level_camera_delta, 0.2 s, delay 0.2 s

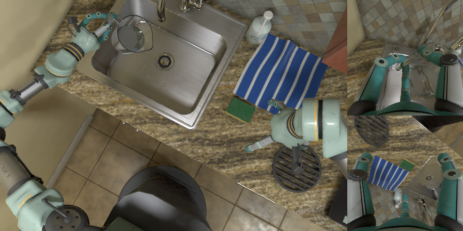R 266 729 70, 0 100 0, -88 0 47, 142, tips 0 -82 147, 71 41 147, -71 41 147. L -233 855 469, 54 22 81, 67 -70 -26, 30, tips 0 41 146, 7 -3 144, -18 -9 146. Camera 1042, -1 99 16, 100 1 0

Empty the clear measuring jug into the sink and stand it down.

R500500499500500500500 L508503494515500526484t500494501i487507491m507498500
